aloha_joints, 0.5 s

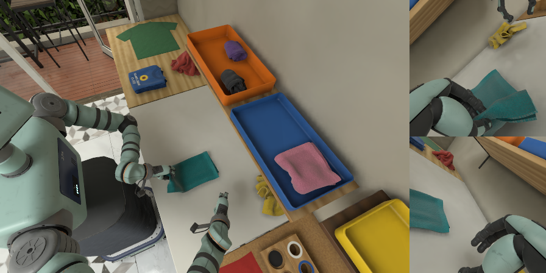R joints 98 76 -122 101 24 12 68, 529 -241 903, 12 24 -96, 69 68 26, 33, tips 12 16 104, 18 62 105, 3 62 105. L joints 50 13 -69 118 52 -142 142, 378 -47 871, 18 -7 -98, -98 -7 -18, 5, tips 15 -32 103, 18 -50 105, 3 -50 105. Torso joints 244. Base. Camera 405 -358 1696, 21 46 -86, 92 -39 1
[0.867, 0.226, -1.197, 2.062, 0.902, -2.476, 2.474, 0.06, 0.015, -0.032, 0.103, 0.018, -0.050, 0.105, 0.003, -0.050, 0.105, 1.705, 1.319, -2.122, 1.762, 0.417, 0.214, 1.179, 0.41, 0.012, 0.016, 0.104, 0.018, 0.062, 0.105, 0.003, 0.062, 0.105, 0.244, 0.000, 0.000, 0.000]

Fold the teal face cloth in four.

[0.913, 0.220, -1.020, 2.014, 1.074, -2.472, 2.370, 0.00, 0.015, -0.049, 0.096, 0.017, -0.038, 0.100, 0.004, -0.044, 0.102, 1.705, 1.320, -2.122, 1.762, 0.417, 0.215, 1.179, 0.41, 0.013, 0.016, 0.104, 0.018, 0.062, 0.105, 0.003, 0.062, 0.105, 0.244, 0.000, 0.000, 0.000]
